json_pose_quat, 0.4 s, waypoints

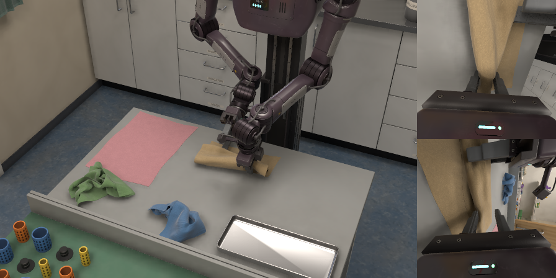R 354 -64 895, 88 -1 -47, 47 -1 88, 38. L 391 53 865, -34 0 -94, -94 0 34, 31. Base. Camera 1699 501 2069, -71 -33 -62, -41 91 -1
{"right": {"position": [0.354, -0.064, 0.895], "rotation": [0.366, 0.609, 0.602, 0.364], "gripper": 0.038}, "left": {"position": [0.391, 0.053, 0.865], "rotation": [0.123, 0.695, -0.698, -0.124], "gripper": 0.031}, "base": [0.000, 0.000, 0.000]}

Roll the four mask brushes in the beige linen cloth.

{"right": {"rotation": [0.365, 0.609, 0.603, 0.364]}, "left": {"rotation": [0.123, 0.694, -0.698, -0.124], "gripper": 0.029}}
